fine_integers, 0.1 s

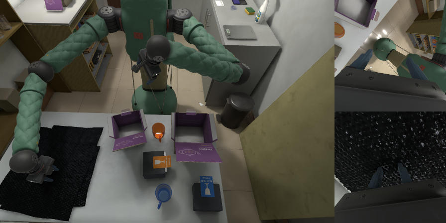R 1015 -399 780, 0 0 -100, -99 12 0, 42. L 623 56 1123, -34 -38 -86, -74 -46 49, 95. Base. Camera 1210 181 1657, -57 -1 -82, -4 100 1
101520,-39857,78015,20869,-23475,12,4192,62305,5552,112320,23130,-12283,-1730,9500,0,0,0

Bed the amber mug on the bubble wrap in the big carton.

101506,-39867,77974,20868,-23475,-7,4192,66560,6117,108245,24737,-11723,-1334,9500,-4,0,-4
